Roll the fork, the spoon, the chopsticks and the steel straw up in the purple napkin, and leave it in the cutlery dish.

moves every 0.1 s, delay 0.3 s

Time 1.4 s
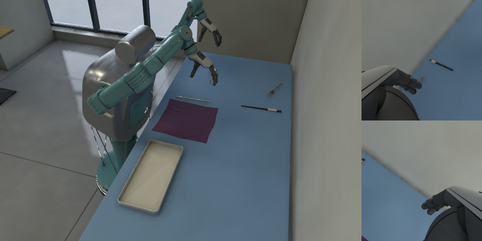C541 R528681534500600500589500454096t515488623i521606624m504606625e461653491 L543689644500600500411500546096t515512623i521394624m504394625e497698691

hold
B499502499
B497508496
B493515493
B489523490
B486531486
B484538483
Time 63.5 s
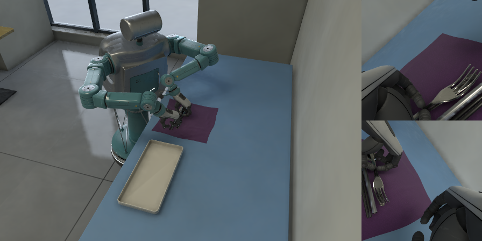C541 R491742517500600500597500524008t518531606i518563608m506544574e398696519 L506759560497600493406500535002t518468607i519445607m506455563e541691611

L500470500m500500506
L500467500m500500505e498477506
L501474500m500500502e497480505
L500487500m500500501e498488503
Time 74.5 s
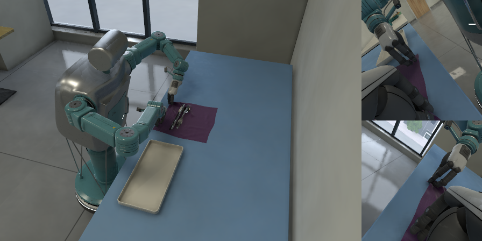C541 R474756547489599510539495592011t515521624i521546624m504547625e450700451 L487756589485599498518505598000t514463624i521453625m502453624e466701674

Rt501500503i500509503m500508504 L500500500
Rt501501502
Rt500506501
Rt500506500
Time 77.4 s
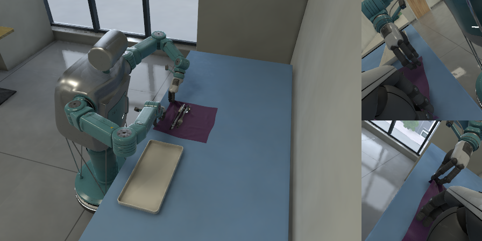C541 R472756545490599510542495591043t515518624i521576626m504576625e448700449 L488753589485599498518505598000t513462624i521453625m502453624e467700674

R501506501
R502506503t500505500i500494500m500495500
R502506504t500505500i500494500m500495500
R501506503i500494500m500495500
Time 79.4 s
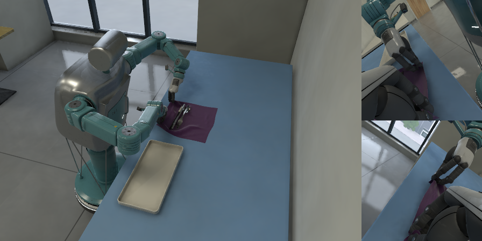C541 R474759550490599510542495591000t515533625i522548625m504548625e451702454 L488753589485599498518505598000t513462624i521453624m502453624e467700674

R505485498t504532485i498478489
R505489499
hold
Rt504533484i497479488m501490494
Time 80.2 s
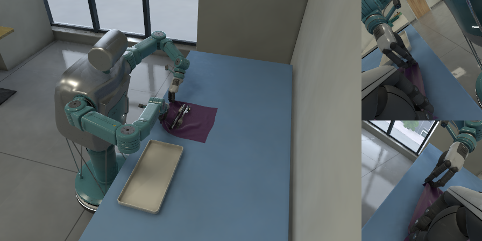C541 R477753549490599510542495591000t515537624i521547625m505546625e451699453 L488753589485599498518505598000t513462624i521453624m502453624e467700674

R504492497e499492500 L506492497500500499500
R510484494499499499500 L512485494500501498500
R518482492498498498500 L519482491500502497500e515489489
R523484491498497497500 L524484489501503497500
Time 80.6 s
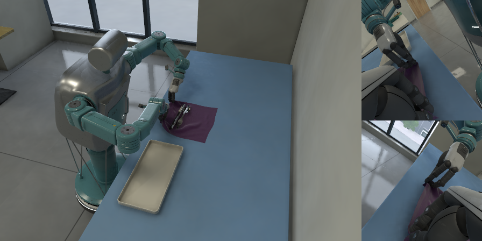C541 R477753549489599510542495591000t515538624i522548625m504546625e451698453 L488753588485599498518505598000t513462624i521453624m502453624e467700673

R526490489497496497500 L527489489501504496500
R528495489497496497500 L528494488500504495500
R529501489497497497500 L529500488500503495500
R529505490497497496500 L530505489500503496500
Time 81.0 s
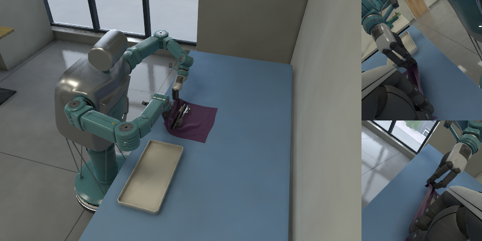C541 R483747546492599508539496592000t515538624i522548625m504546625e451695453 L495747585489599499521503598000t513462624i521453624m502453624e472696669

R528510491498497496500e505506508 L529510490500503496500
R526514492498497497500 L526514491500503496500
R521516493498497498500 L521516493501503496500
R516516495498498498500i496479489 L517517495t506468485
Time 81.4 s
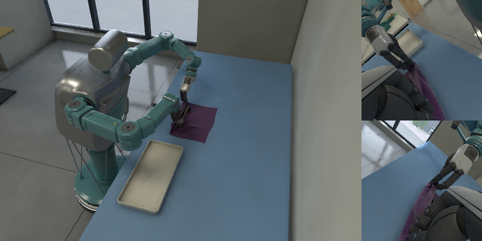C541 R497747540497600503534499594000t515538624i522548625m504546625e453698456 L509746580495600499527502596000t513462624i521453624m502453624e482695660

R508510497t502522490i497488494m500498497 L510511499500501498500t505477490i498511494m502502497
R502503497t501500498i499509500m500516501 L504504502t503500498i500490501m501487501
R499500496t499482500i499526501m500529502 L501499503t502518500i500475501m500479501
R499500496t500477501i496528500m501523500 L501499503t502523501i500476501m501478501
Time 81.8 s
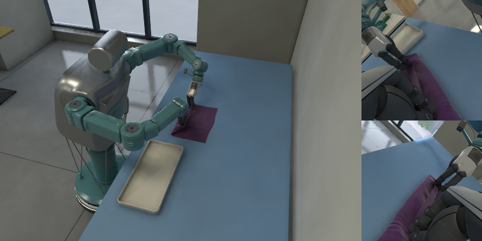C541 R505752538499600500530500595000t515538624i522548625m504546625e455701459 L517752577499600500530500595000t513462624i521453624m502453624e486697655

R502500496i498521500m500515500 L504500503i499479499m501483500e500497500
R506500495t500492500i498508499m500506499 L507500502t500508500i499491499m501491500e502497497
R511502493i499501500 L512501499t500502500i499497500e505499493
R514503493 L516503498
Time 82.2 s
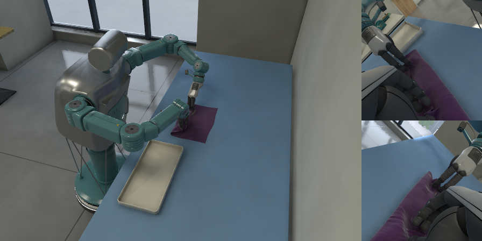C541 R505753536500600500530500595035t515522624i522572625m504572625e454702458 L519753578500600500531500595033t515478624i522430626m503430625e486697655

R518500492 L520501497
R521496490 L523496496
R522495489499500497500 L524495496499500498500
R523497489498500494500e503497506 L524497496499500495500
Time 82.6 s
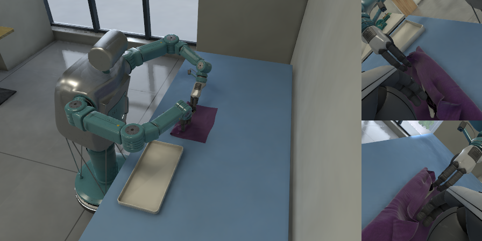C541 R510754533500600500530500595044t515517624i521576625m504576625e455704460 L525754578500600500531500595044t515483624i521424625m504424625e489697651

R524498489498500493500e503496506 L524498496498500493500
R523497489498500493500 L525497496498500492500
R523497489498500493500 L525498496498500493500
R523498489498500493500 L525498496498500493500
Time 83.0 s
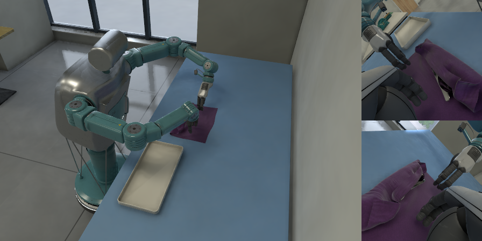C541 R520752528505600498530500595044t515517624i521576625m504576625e457703463 L535752576504600499531500595044t515483624i521424625m504424625e492697646

R523498489498500493500 L524498496498499493500e505499489
R522498489498500493500 L523498496498499493500e505498489
R515498492 L515498497
R506500497 L506500499
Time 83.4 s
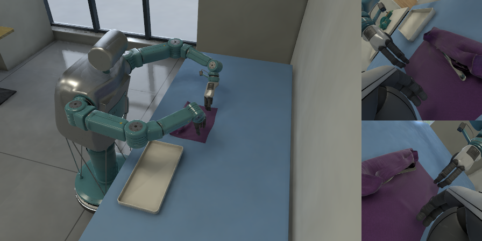C541 R529751524513599496530500595044t515517624i521576625m504576625e458703465 L545751574513599496531500595044t515483624i521424625m504424625e494698642

L501500500500500499500
hold
hold
R497510500501499499500 L499510501498498501500
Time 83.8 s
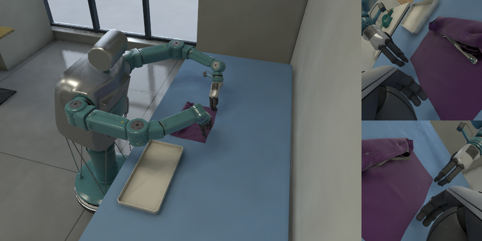C541 R536751521519598494530500595044t515517624i521576625m504576625e459704467 L551751573519598494530500595044t515483624i521424625m504424625e495698639

R495520500503498499500 L499519502496496501500
R497521500503499499500 L499520502497496501500
R499515500 L500515501
R499510500 L499510500
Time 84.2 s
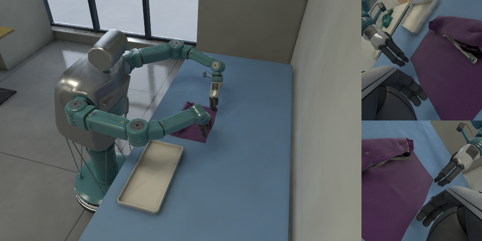C541 R535753521520598495529499596044t515517624i521576625m504576625e458707466 L551753573519598493528502596044t515483624i521424625m504424625e495700640

R500507500t500503500i500498500m500498500 L500507499t500497500i500503500m500502500
R501505501t500505500i500496500m500495500 L500505499t500494500i500505500m500505500
R501505502i500496500 L500505497i500505500
R501505503i500496500m500495500 L499505496i500505500m500505500
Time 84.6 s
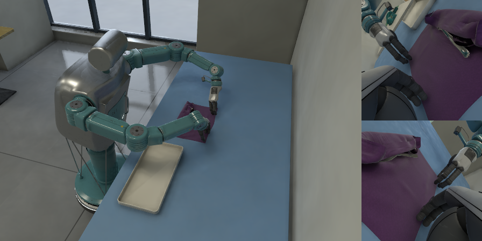C541 R534759521521598498529496596044t515517624i521576625m504576625e457709465 L551759573519598491526504597044t515483624i521424625m504424625e494702641

R501505503i500496500m500496500 L499505496t501495500i500505500m500505500
R501505504i500496500m500496500 L499505497t502495500i500505500m500505500
R501505504t502500500i501496500m500496500 L499505497t502495500i500505500m500505500
R501505504i501496500m500496500 L499505497t502494500i500505500m500505500
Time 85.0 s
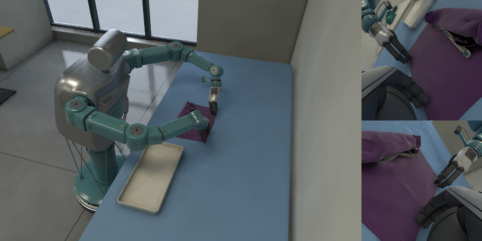C541 R534759521521598497529497596038t513518624i521571625m504571625e458709466 L551759573520598492525503597036t513481624i521430625m504429625e495702640

R501505504i500496500m500496500 L499505497t502494500i501505500m500505500
R501505504i500496500m500496500 L499505497t502493500i501505500m500505500
R501505504t502502500i500497500m500495500 L498505497t501493500i500505500m500505500
R501505503i500497500m500495500 L498505497t501493500i500505500m500505500
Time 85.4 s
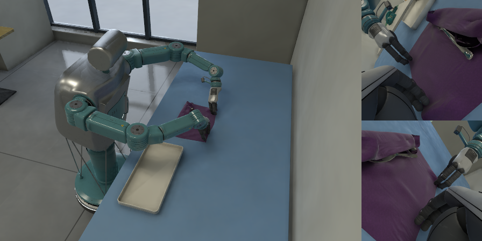C541 R535759523521598497529496596034t513517624i521565625m504565625e458709467 L550759571519598491526503597027t514478625i521436625m504437625e495702640

R501505503i500497500m500495500 L499505497t501493500i500505500m500505500
R501505504m500495500 L499505497t502493500i500505500m500505500
R501505504i500497501m500495500 L499506497t501493500i500505500m500505500
R501505504m500495500 L499506497t501493500i500505500m500505500
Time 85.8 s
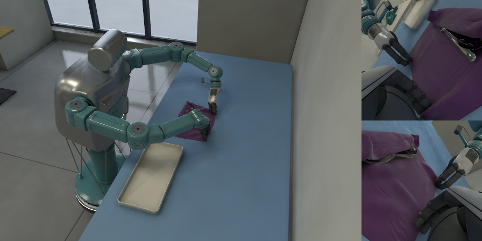C541 R535759524521598497529497596030t513515624i521561625m504560625e458709468 L550759570519598491526504597016t514473625i521442625m504442625e495703640

R501505504i500497501m500495500 L498506497t501492499i500505499m500505500
R500505503i501497501m500495500 L498505498t501492499i500505499m500505500
R499503502i501497501m500495500e500497499 L498503500t502492499
R497498501i501496500m500496500 L498498501
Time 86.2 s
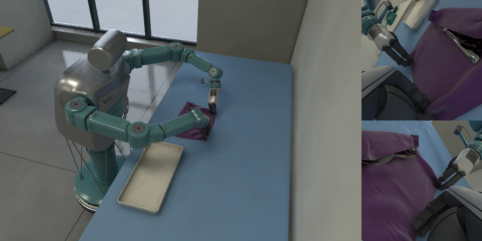C541 R535759526521598497529496596023t514516624i521554625m504553625e459709469 L549759568519598491525504597001t514466625i521449626m504449625e495703639

R496493501t501504501m500499500 L496492501t503491497i500504498m500504498e498492504
R495487501t501516498i499492497m500496498 L495486501t504479492i498512495m501508496
R494485502t502526494i498486494m501492496 L494485502t504473489i498516493m501510495
R496491501t501518496i498491496m501494497 L496491501t504480493i499512495m501507496
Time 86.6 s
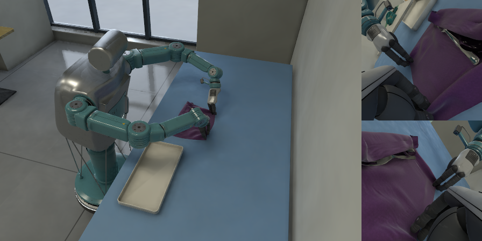C541 R535758526521598497529496596016t515518624i522550625m504548625e459708468 L549758568519598492526503597000t513463625i521451625m504451626e495701640

Ri500493497m500497499 Lt504481494i501511496
hold
Rt501512497 Lt504479492i498511495m501507496
Rt501513497
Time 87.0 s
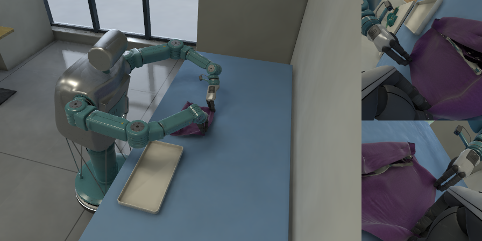C541 R533753527521598497529496596000t515530623i519544623m505543623e458705466 L547753569519598491526504597000t513463625i520452625m504452626e494699642

Lt503481493i498510495
hold
Li501511496
hold
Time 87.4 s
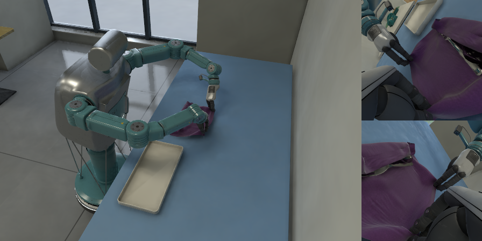C541 R533753527521598497529496596000t515531623i522544623m504543624e458705466 L547753569519598491526504597000t512462625i519451625m505451626e494699642

R499499500 L499500501
R493494502500500501500 L492494503
R485487504 L484487505501501501500
R476481507500500502500 L476481507501501502500
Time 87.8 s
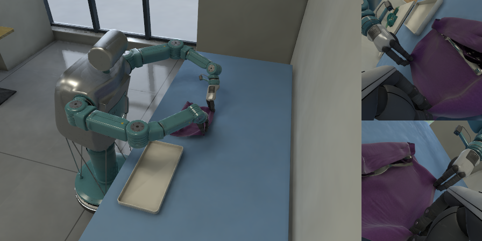C541 R533753527521598497529496596000t515531623i522544623m504543624e458705466 L547753569519598491526504597000t513462625i520452625m505451626e494699642

R471479508501500504500t502514496i498492496 L471479508501500503500
R468479510501500505500t502517495i498490495m501497498e493482487 L468479510502500504500t504479493i499511495e486487520
R466481510500500505500t502520493i497488494m501496497 L466481511502501505500t505476491i499513494m500509495e486488519
R464485510500500505500t503523492i497486493m501494497 L464485511502501505500t505473489i499516493m500510495e486492518
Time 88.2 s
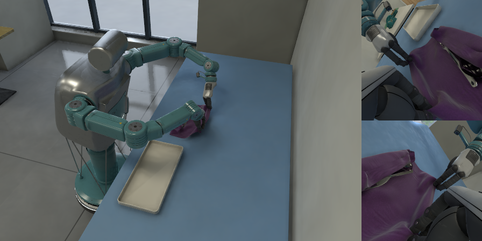C541 R525747529519598498529497596000t515531623i522544623m504543624e456701461 L539747571517598492526503596000t513462625i520452625m505451626e490696649

R463490511501500505500t504525490i498483491m500493496 L463489511502501505500t506470487i499518492m500512494e485496519
R463498511501500505500t504529488i497482490m500492495 L462497511502501505500t506467485i498519490m500513493e484501520
R464506511501500505500 L463506511502501505500t507465482i497520489m500513492e484504519
R465513511501500505500 L465514510502501505500e485506517
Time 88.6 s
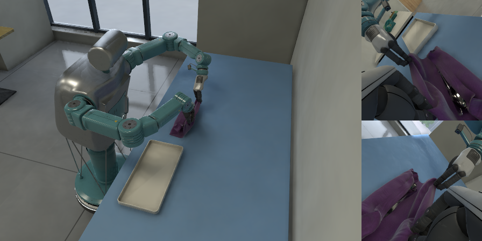C541 R512740533513599498529498596000t514532623i521545624m505544624e453695457 L526741575512599495527502596000t512462625i521452625m505451626e485692655

R467520510501500505500 L467520510502501504500t508465483e486507515
R472527508500500505500 L471526508502501504500t507467485i497519491m500513493e488509513
R477529507500500504500 L476529507502501504500t507466484i497519490e491509510
R482525506500500503500t503523491i497486492m500494496 L482526506501501503500t507467485
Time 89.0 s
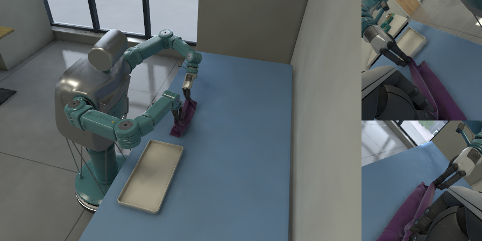C541 R495743539506600500530499596000t515533623i521544624m505544624e451694453 L508743581505600498528501596000t512461625i521453624m505451626e477694665

R486521504t503518494i498489494m500496497 L487521504t507471488i498515493m500511494
R492511501501500501500t502512496i499497498m499503499 L493512503500500501500t506481492i499506496m500504496
R496504498t501497500i500516503m499513501 L498504503t505502498i500487502m499487500
R499500497t501486501i500529503m499528502 L501500503t504519500i501472502m500478499
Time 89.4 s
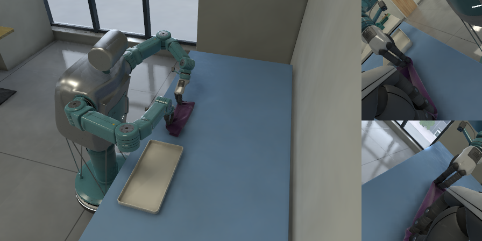C541 R486754541501600500530500595000t515533623i521545624m505544624e451697453 L499753583501600500529500596000t511461625i521454624m505451627e475697668

R499500497t500482502i500525501m500526502 L501500504t504523501i500474501
R496501498t500487501i500516499m500518500 L498502505i500482499m500485499
R493504499 L495503505t500508500i500493499
R489505500 L491504506i500498500m500496500
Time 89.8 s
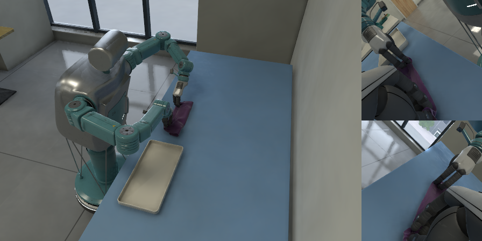C541 R484756541500600500530499595014t515530623i521560626m504558625e450699452 L497756585500600500529500596009t514465624i521441626m504439626e474698669

R486504500 L488504507
R485500501 L486501507
R485497501 L487497507
R488490502 L489489505
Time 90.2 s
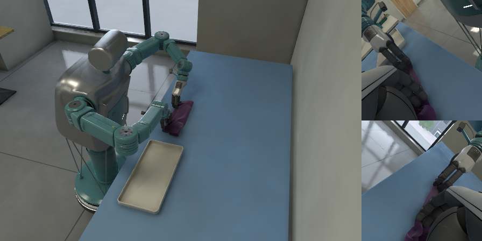C541 R480758541500600501530499595043t515518624i521576625m504576625e449700450 L495758587500600500529500596043t515482625i521424625m504424625e470700672

R491482502t500498500i500502500m500502500e498485500 L492482503t500501500i500499500m500498500
R496479501500507500500t500493500i500508500m500507500 L496479501500493500500t500507500i500493500m500493500
R499480500500515500500t500487500i500513500m500513500 L499480501500485500500t500512500i500487500m500487500
R502483499500519501500t500484500i500516500m500516500 L502484500500481501500t500516500i500484500m500484500
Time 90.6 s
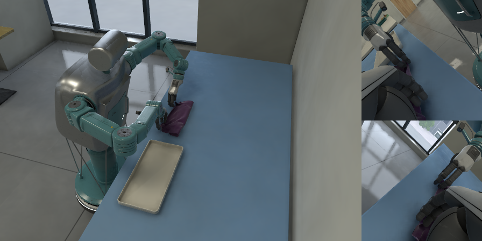C541 R475756541500600501530499595044t515517624i521576625m504576625e448698449 L490756590500600500529500596044t515483625i521424626m504424625e466700674

R505486497500519500500t500486500i500513500m500513500 L506486500500481501500t500514500i500487500m500486500
R507489496500519500500t500492500 L508489500500481500500m500492500
R508491495500519500500 L509492500500481500500
R509495495500519500500 L510495500500481500500
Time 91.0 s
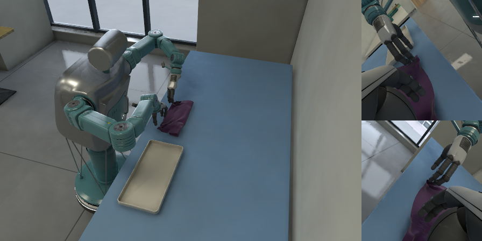C541 R474748541500600500546500589069t515505624i521589626m504589625e447691449 L489748590500600500512500599068t515494625i521411626m504412625e462699677

R510497494500520500500 L512497500500481500500
R510499494500520500500e502493504 L512498499500481500500
R509500494500519500500 L511499499500480500500
R509500494500519500500 L511500500500480500500
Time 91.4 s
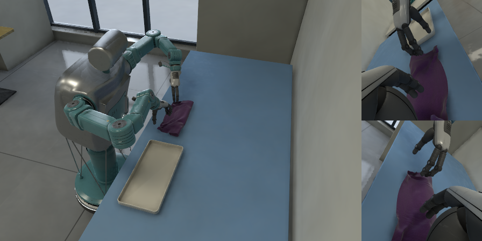C541 R478744539500600500571500570084t515497624i521596626m504596625e447688450 L494744590500600500480500598084t515503625i521404626m504404625e459699678

R509500494500519500500 L511501500500481500500
R510501494499519500500 L511501500500481500500
R510501494499519500500 L511501500500481500500
R510501494500519500500 L512501500500481500500
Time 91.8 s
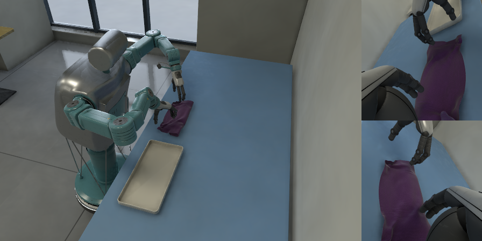C541 R482744536500600501588500547084t515497624i521596626m504596625e448686452 L499744590500600500453500588084t515503625i521404626m504404625e460699678

R510500494500519500500 L512500499500481500500
R510501493500520500500e506496511 L512500499500480499500
R510501493500519500500e506496513 L512501500500480499500e511492492
R511502493500519500500e506498512 L513502500500481500500
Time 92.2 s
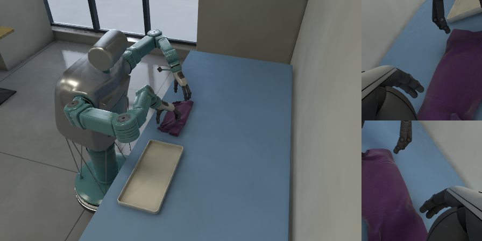C541 R486744534500600500597500524084t515497624i521596626m504596625e450686455 L503744590500600500433500574084t515503625i521404626m504404625e462699677

R512503493500519500500 L514502500500481500500
R512506493499519500500 L513507500500481500500
R510509494499518500500 L512510500500482500500
R505508496500512500500 L507508500500488500500
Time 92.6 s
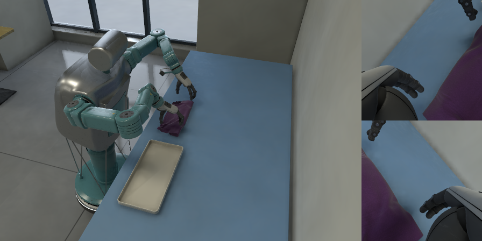C541 R490744531500600500600500495084t515497624i521596626m504596625e453685460 L508744590500600500415500552084t515503625i521404626m504404625e467696673

hold
R500500500
hold
hold
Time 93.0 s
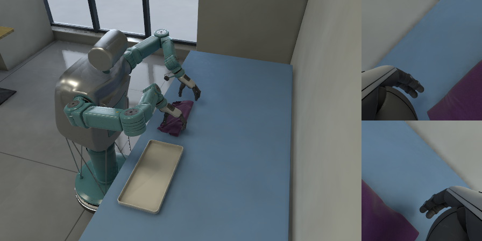C541 R494748528500600500595500470084t515497624i521596626m504596625e456687464 L513747590500600500405500530084t515503625i521404626m504404625e473695669

hold
R498511500 L497510500500500501500
R497521500500500501500 L494521501500500502500
R498524500 L495524501
R500519500501500501500e502509502 L498520501
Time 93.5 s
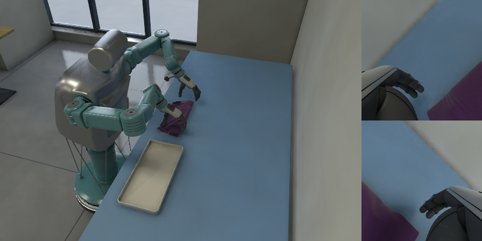C541 R494748528500600500596500470084t515497624i521596626m504596625e456688464 L513748590500600500405500530084t515503625i521404626m504404625e473696669

R500515500 L499514500
R500510500500500500500 L500510500
hold
R500501500
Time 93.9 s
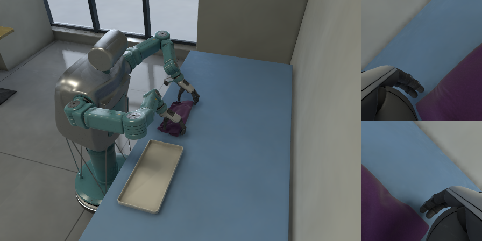C541 R493757528498600501596502470084t515497624i521596626m504596625e457692465 L511757590498600500405498530084t515503625i521404626m504404625e473698669

hold
Rt500505500i500496500m500495500 Lt500496500i500503500m500505500
hold
Rt500505500i500496500m500495500 Li500503500m500505500
Rt500505500i500496500m500495500 Lt500497500i500503500m500505500
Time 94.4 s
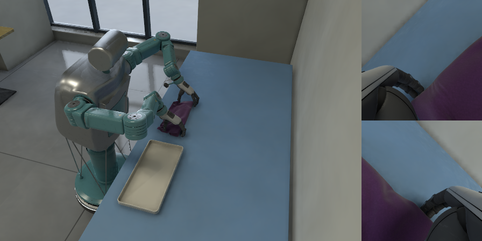C541 R493759528499600501596502470084t515498624i521596626m504596625e457693465 L511759590498600500405498530084t515503625i521404626m504404625e473699669

Rt500505500i500496500m500495500 Lt500497500i500503500m500505500
Rt500504500i500496500m500495500 Lt500497500i500503500m500505500
Rt500504500i500496500m500495500 Lt500497500i500503500m500505500
Rt500504500i500496500m500495500 Lt500497500i500503500m500505500
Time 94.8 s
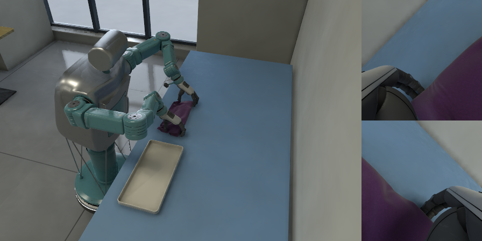C541 R493759528499600501596502471072t515504624i521591626m504591625e457693465 L511759590498600500405498530074t515499625i521408626m504410625e473699669

Rt500504500i500496500m500495500 Lt500497500i500503500m500505500
Rt500504500i500496500m500495500 Lt500497500i500503500m500505500
Rt500504500i500496500m500495500 Lt500497500i500503500m500505500
Rt500504500i500496500m500495500 Lt500497500i500504500m500505500
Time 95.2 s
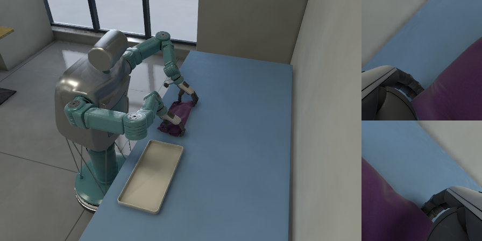C541 R493759528498600501596502471060t515509624i521585626m504584625e457693465 L511759590498600500405498530065t515495625i521413626m504417625e473699669

Rt500504500i500495500m500495500 Lt500496500m500505500
Rt500504500i500495500m500495500 Li500504500m500505500
Rt500504500i500495500m500495500 Lt500496500i500504500m500505500
Rt500504500i500494500m500495500 Lt500496500i500505500m500506500
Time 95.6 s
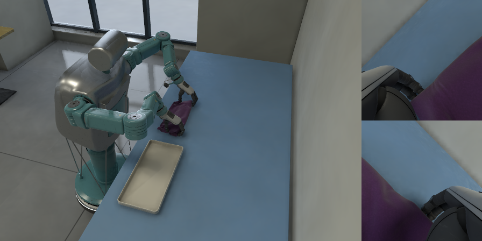C541 R493759528498600501596502470052t515513624i521582626m504578625e457693465 L511759590498600500405498530057t515492625i521416626m504423626e473699669

Rt500504500i500494500m500495500 Lt500496500i500505500m500506500
Rt500504500i500494500m500495500 Lt500495500i500506500m500506500
Rt500504500i500494500m500495500 Lt500495500i500506500m500506500
Rt500505500i500494500m500495500 Lt500495500i500507500m500506500
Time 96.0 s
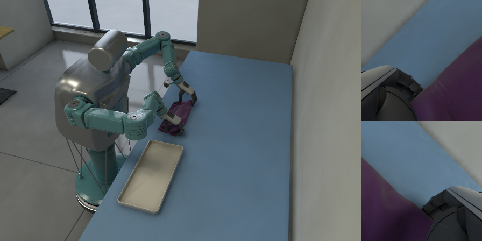C541 R493759528498600501596502470039t515518624i521574626m504571625e457693465 L511759590498600500405498530046t515487625i521422626m504430626e473699669

Rt500505500i500494500m500495500 Lt500495500i500507500m500506500
Rt500505500i500494500m500495500 Lt500494500i500507500m500506500
Rt500505500i500493500m500495500 Lt500494500i500507500m500506500
Rt500505500i500493500m500495500 Lt500494500i500507500m500506500
